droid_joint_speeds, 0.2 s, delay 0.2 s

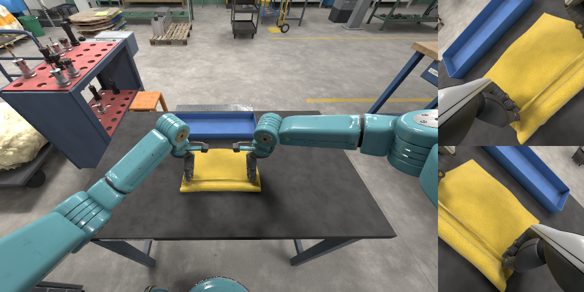R joints 87 26 -106 86 -104 66 -114, 472 -110 821, -52 1 -86, 86 0 -52, 0, tips 15 38 125, 21 49 125, 4 45 124. L joints 45 14 -42 87 31 -103 40, 470 112 820, -52 0 -85, -85 0 52, 0, tips 15 -40 125, 22 -49 125, 4 -47 125. Torso joints 305. Base. Head 1 49. Camera 147 1 1358, 66 1 -75, 1 -100 0

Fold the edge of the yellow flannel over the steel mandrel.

[0.00, 0.00, 0.00, 0.00, 0.00, 0.00, 0.00, 0.81, 0.000, -0.033, 0.004, -0.001, 0.069, 0.012, 0.002, 0.030, -0.002, 0.00, 0.00, 0.00, 0.00, 0.00, 0.00, 0.00, 0.81, -0.002, 0.029, 0.002, 0.000, -0.058, 0.006, 0.000, -0.037, -0.001, 0.000, 0.000, 0.000, 0.00, 0.00, 0.00]
